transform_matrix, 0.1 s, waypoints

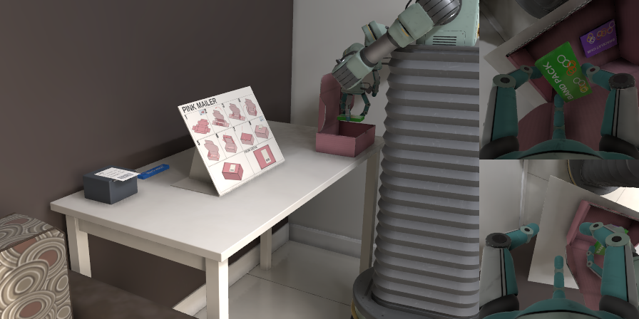R 325 -294 958, 0 0 -100, 34 94 0, 73, tips 0 -44 147, 39 22 147, -39 22 146. L 357 -158 881, -1 1 -100, 8 100 0, 64, tips 0 46 147, 31 -19 146, -32 -18 146. Base. Camera -117 1988 1373, 39 -87 -30, -91 -41 0
right matrix: -0.940 0.341 0.001 0.325 0.341 0.940 0.002 -0.294 0.000 0.002 -1.000 0.958; gripper: 0.073; thumb: 0.000 -0.044 0.147; index: 0.039 0.022 0.147; middle: -0.039 0.022 0.146
left matrix: -0.997 0.082 -0.006 0.357 0.082 0.997 0.005 -0.158 0.007 0.005 -1.000 0.881; gripper: 0.064; thumb: 0.000 0.046 0.147; index: 0.031 -0.019 0.146; middle: -0.032 -0.018 0.146
base: 0.000 0.000 0.000

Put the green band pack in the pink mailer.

right matrix: -0.940 0.342 0.003 0.325 0.342 0.940 0.002 -0.292 -0.002 0.003 -1.000 0.959; thumb: 0.000 -0.043 0.147
left matrix: -0.994 0.109 0.000 0.359 0.109 0.994 -0.002 -0.164 0.000 -0.002 -1.000 0.881; gripper: 0.048; thumb: 0.000 0.031 0.144; index: 0.030 -0.008 0.144; middle: -0.031 -0.009 0.144
